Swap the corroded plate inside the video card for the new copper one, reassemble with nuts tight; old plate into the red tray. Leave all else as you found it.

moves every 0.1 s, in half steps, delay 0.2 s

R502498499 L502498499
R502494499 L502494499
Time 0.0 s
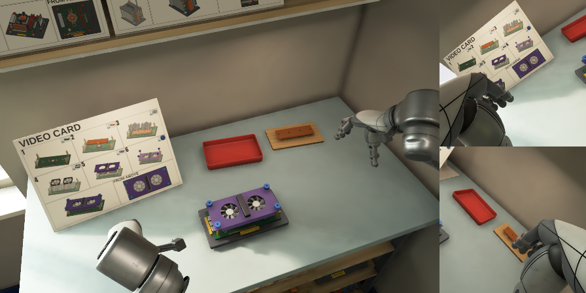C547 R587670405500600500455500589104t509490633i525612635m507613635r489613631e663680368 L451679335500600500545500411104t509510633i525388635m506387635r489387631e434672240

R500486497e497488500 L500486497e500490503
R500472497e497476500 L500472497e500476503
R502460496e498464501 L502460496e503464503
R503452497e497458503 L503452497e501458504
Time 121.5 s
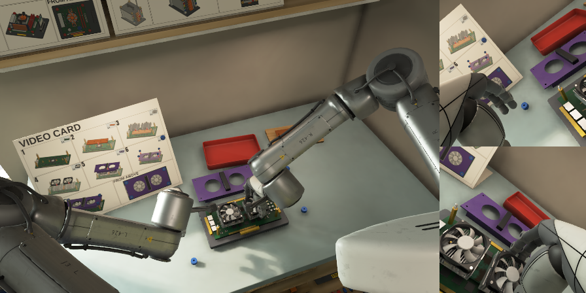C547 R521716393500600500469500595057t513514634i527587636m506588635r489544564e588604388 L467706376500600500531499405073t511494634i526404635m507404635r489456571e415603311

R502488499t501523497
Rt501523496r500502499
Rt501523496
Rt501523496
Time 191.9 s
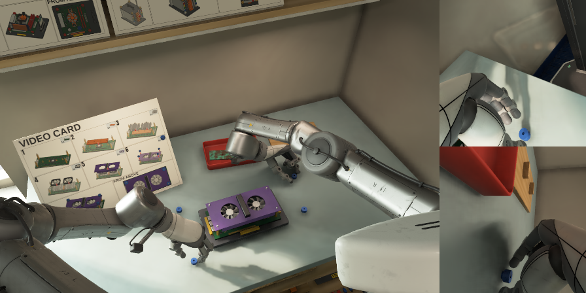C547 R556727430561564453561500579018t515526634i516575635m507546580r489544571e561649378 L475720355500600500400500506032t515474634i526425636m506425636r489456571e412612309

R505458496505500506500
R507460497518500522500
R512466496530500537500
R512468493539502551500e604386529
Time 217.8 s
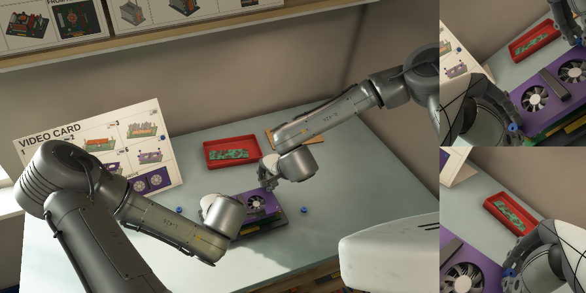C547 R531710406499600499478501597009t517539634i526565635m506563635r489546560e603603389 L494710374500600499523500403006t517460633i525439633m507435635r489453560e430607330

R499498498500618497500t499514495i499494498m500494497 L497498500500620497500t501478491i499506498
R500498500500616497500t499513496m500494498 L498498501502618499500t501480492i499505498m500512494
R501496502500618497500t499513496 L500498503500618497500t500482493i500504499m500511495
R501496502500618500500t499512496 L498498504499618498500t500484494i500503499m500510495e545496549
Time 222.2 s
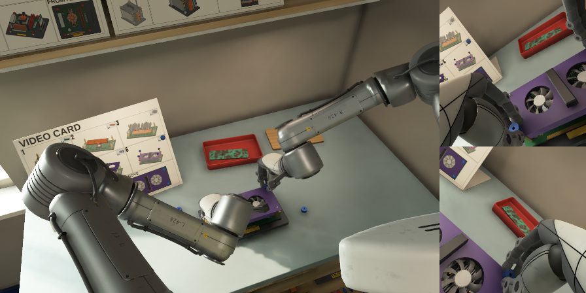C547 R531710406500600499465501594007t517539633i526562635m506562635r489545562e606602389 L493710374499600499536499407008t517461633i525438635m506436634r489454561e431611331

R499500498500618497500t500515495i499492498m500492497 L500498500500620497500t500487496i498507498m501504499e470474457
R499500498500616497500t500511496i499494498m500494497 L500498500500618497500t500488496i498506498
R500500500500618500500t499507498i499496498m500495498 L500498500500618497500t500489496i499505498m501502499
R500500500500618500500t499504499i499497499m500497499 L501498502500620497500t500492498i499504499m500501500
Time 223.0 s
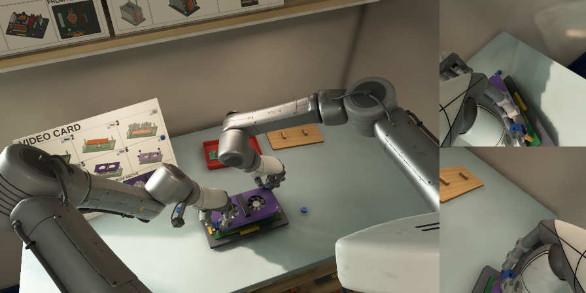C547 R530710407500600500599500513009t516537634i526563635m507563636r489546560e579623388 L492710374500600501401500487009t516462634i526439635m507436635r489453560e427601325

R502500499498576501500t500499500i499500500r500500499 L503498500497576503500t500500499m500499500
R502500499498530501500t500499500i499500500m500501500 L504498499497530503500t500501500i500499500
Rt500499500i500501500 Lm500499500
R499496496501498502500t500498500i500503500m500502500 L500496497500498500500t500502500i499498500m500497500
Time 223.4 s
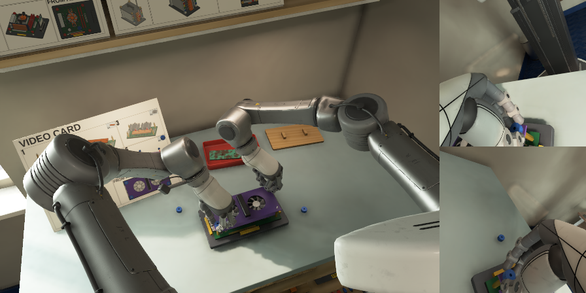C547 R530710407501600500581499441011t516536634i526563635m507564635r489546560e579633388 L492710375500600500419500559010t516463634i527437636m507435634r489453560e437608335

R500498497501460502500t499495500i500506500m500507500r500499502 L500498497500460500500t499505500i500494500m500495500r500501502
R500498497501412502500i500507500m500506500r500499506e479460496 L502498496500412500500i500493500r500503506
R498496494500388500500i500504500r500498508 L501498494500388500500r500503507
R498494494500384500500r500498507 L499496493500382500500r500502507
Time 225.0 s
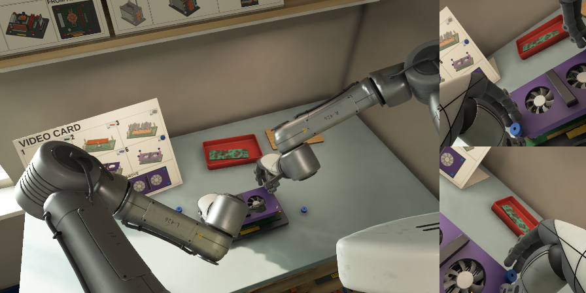C547 R530710406501600500447501585023t515531634i526571635m507570635r489543571e607600388 L493710374502600500553499415022t515469634i526431635m507430635r489457571e434610334

R499496498500496503500t501509497i499495498m500495498r500500499 Lt499500500i499501500m500501500
R500498497498500501500t502517494i499491497m499492496r500500497 L499500496498500501500t500493497i499504498m500504498r500500499
Rt503525490i498487495m499487494 Lt501484494i498508497m500507496r500500497
Rt502524491m499487494r500500497 Lt502477490i498512495m499511494
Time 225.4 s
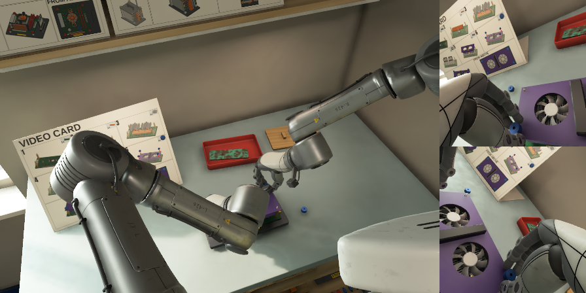C547 R531710406500600500421500561013t516536634i525565635m507566635r489543571e610596387 L493710374500600500579500439014t516465635i526435636m507433636r489457571e442611340

R500498497500502500500t502523491r500500497 Lt501483493i498510496m499509496r500500497
R500498497500534500500t502522491i498489496r500500497 L500496497500534500500t500487496i498509497m500507498r500500497
R497498497500580500500t502522491r500500497e493544513 L499496498502580499500t500488496r500500497e446488459
R497498497502608499500t501521491m500489495r500501497 L497496497502606499500t500486495m500507497r500500497
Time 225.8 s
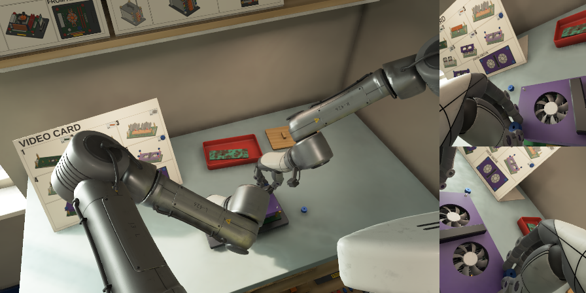C547 R531710406500600500421500562007t517540633i525563634m506563634r489543567e609596387 L494711374500600499579500438007t517459632i526437635m506435634r489457568e442611340

R496498498502616499500t501521491r500501497 L497498497502616499500t501482493i499510496m500508496r500499497e422480429
R496498498502618499500t501519492i498490496m500490495r500501497 L497498497500618497500t501479492i498511496m500509496r500499497
R497498500502618499500t501518493i498491497m499491496r500501498e405534500 L499496498500620497500t501478491i498511496m500509496r500499497
R499498498500618497500t500517494r500501498 L499496498500618497500t501477491i498512496m499510496r500499498
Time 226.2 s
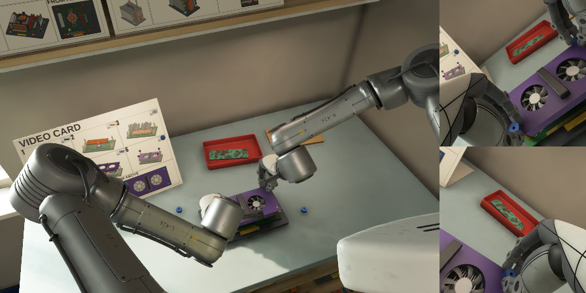C547 R530710406500600499482501598007t517540633i526563634m507563634r489544563e603605389 L493711374499600500519500402007t517461633i525438634m506436634r489456564e429608329

R500498500500618497500t500517494i498492497r500501499 L500496500500618497500t501477491
R501498502500618497500t500516494m500492496r500501499 L503498500500618497500t501478491r500498499
R503498500500618500500t500515494 L501496502499618498500t501479492i497511496
R502498499500618500500t500515494 L501496502499618498500t501482493i498509497m501507497e542506548
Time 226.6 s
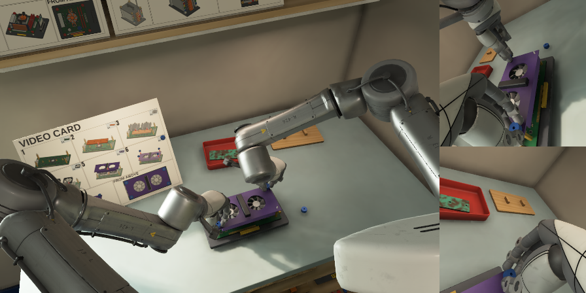C547 R530710406500600500566500575007t517540633i525563635m506563635r489546561e585613389 L493711374499600500434499424006t517460633i526438635m506437634r489455561e421603319

R503498500500616500500t500515494 L504496502499618498500t500485494i498508497m500506497e547526557
R502498499500616500500t500507498i499496499m500496499e483552495 L503498500498618501500t500492498i499504499m500503499e554538564
R503498497500616500500t500500501i500500501m500499500 L504498502498618501500t500499500i500500499m499500500e559552566
R503498497500584500500t500499500i500501500m500501500 L504496502498586501500t500500499i500499500
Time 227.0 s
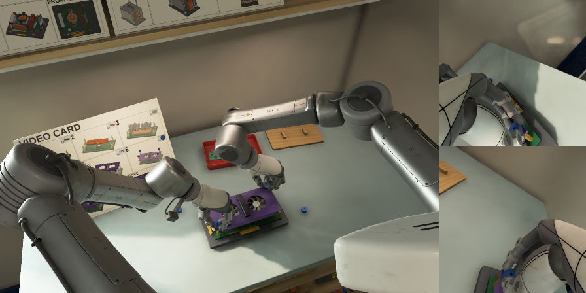C547 R530710407500600500600500495008t517540633i525563635m506564634r489546560e578626388 L492710374500600501400500504007t517461633i526438635m506437634r489453560e428603327

R503498497498536501500 L503498500498538501500t500500499m500499500
Rt500500499i500501499m500501499 Li500499500
Rt500499500i500501500m500501500 L502496499t500501500m500498500
R500498497500468500500t499497500i500504500m500504500 L502496499498468501500t499504500i500495500m500494500r500501501
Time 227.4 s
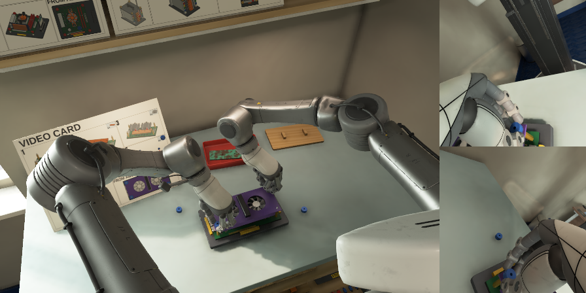C547 R530710407500600499579499439011t516538633i526565635m506565635r489546560e579633388 L492710374500600500421500561010t516463633i526436635m505436635r489453560e436609335

R502498499501420502500m500503500 L503498497498420501500t499506501i500494500m501493500r500502505
R499496496503392500500t499497500m500503500r500499502 L501498494500392500500m501496500r500503507
R499494493502382499500t499497500r500499506 L499496493502382499500r500502507
R501496494500382500500i500501500r500498508 L501494494502382499500r500501506
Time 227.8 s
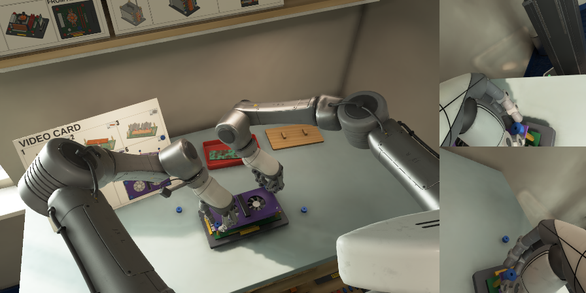C547 R530710407499600499593500463017t516535633i526568635m506568635r489546560e578629388 L493710375499600499407500537019t516466633i526432635m506430635r489454562e431608332

R503498497500382500500t500498501r500498507 L503496497502382499500
R506498501500382500500t500498501m501501501r500499505 L507496499503380500500
R506496498501384502500m501501500 L506496498503382500500r500500501e502492499
R506496498501382502500 L504496499503382500500e496526508
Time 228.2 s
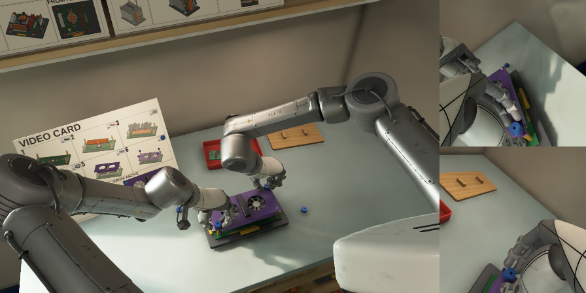C547 R529710406500600499592500539021t516532633i526570635m506570635r489544567e581617388 L492710374500600499408499461023t515469634i526430635m507429635r489457570e422602320

R503496497500382500500r500500501e571456502 L501500494501382502500
R503496497500384500500 L501502494500382503500
R506498498500384503500t500501500i500501500e587468496 L504500499501382504500t500501500i500499500m500499500e569528575
R507498499500382503500t501504500i500498500m500497500 L506500498501382504500t500497500i500503500m500502500e588522580
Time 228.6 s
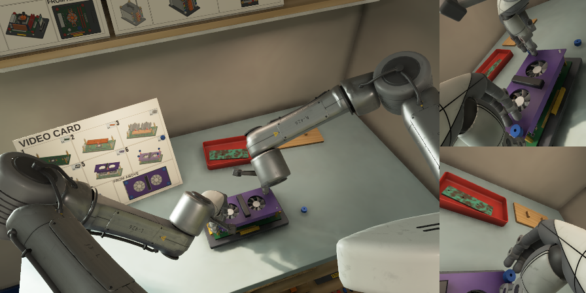C547 R530710406501600500515500599024t515531634i526570635m507571635r489544571e594606389 L493710374502600499484499401024t515469634i526430635m507429635r489457571e424604323

R507500499498382501500t501505500i500496500m500496500 L506500498501382504500t501496500i500504500m500504500
R504498499498414504500t501505500m500496500 L505500496499414506500
R500494500499462506500i500496500m500496500 L502500496499460506500t500497500i499504500m500504500
R497494500500492503500t500501500i500501500m499500500 L499498496500490503500t500497500m500504500e519498510
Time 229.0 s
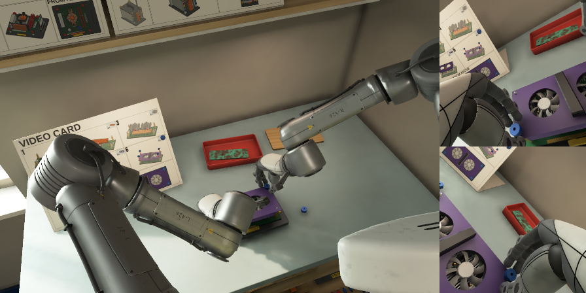C547 R531711406502600500433502574018t516534634i526568635m507568635r489544571e608598388 L493710374502600500567499426020t516467634i526432635m507431635r489457571e438610337

Rt501508498i499496499m499496499r500500499 Lt500499500i500501500m500499500
Rt502519493i498492497m499492496r500500497 Lt500495498i500502499m500502499r500500499
Rt503528488i498487495m500488494 Lt501486495i499506498m500506497r500500497
R500500497500530500500t502522491i499491497m500491496r500500497e502518506 L502498499500530500500t502477491i498511496m500511495
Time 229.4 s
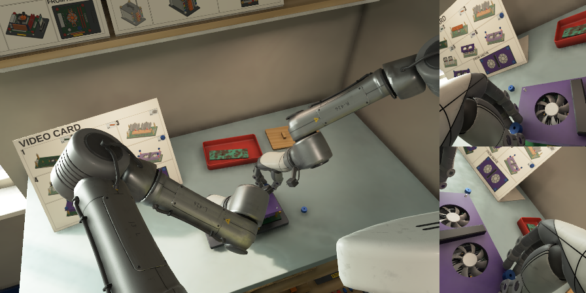C547 R531710406500600500421500561013t516536634i526566635m506565635r489544571e610596387 L493710374500600500579500439013t516464634i525435635m507434635r489457571e443610340

R499498496500576500500t502520492i499491497r500500497 L499498498500576500500t502478491i498512496m499511495r500500497
R497498497500604500500t502521492i498490497m499490496r500500497e460544514 L497498497502604499500t502479492i498512496m499512495r500500497e425486442
R496498498502616499500t502523490i497488496m499489495r500500497 L497498497500614497500t502479491r500500497
R496498498502618499500t502523490r500501497 L497498497500618497500t502478491r500500497e423484424
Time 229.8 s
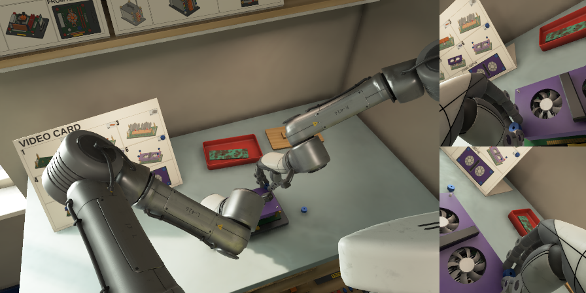C547 R531710406500600499440501580007t517540633i526564634m507564634r489544567e610600388 L494710374499600499560500420008t517460632i525437634m507435634r489457568e438609337

R497498500502618499500t502522491i498489496m500490496r500501497 L497498497500618497500t501478491r500499497e426498421
R500498500500618497500t501520492i499490496m501491496r500501497 L499498498502618499500t501478491r500499497
R500498500500618497500t501519493i499491497m501492497 L499498498500618497500t501479491r500499497
R500498500500618497500t501517494i499492498m500493497r500501498 L501496502500618497500t501479491i498510496r500499498
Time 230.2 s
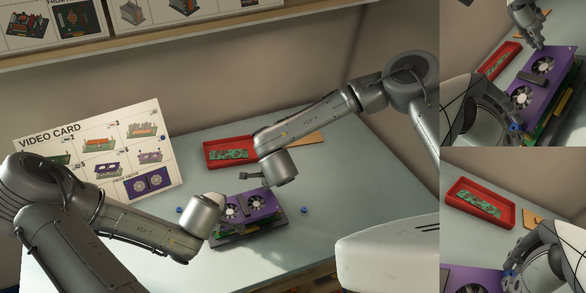C547 R530710406499600500524501597007t517540633i525563635m505563634r489544563e594608390 L493711374499600499476499403007t517460633i525438635m506436634r489456564e422606322

R503498500500618500500t500515495i498494498m500494497 L501498502499618498500t501480492i498509496m501510496e530486530
R503500500500618500500t500513496m500495498r499502499 L501498502499618498500t501480492m501509496r500499499
R503500500499618498500t500510497i499496498m500496498e467552494 L503496500497616500500t501479492i498508497r500499499
R503498500500618500500t500505498i500498499m500498499r500501500e474540493 L503496500497616500500t500490497i499504499m499505498e553534562
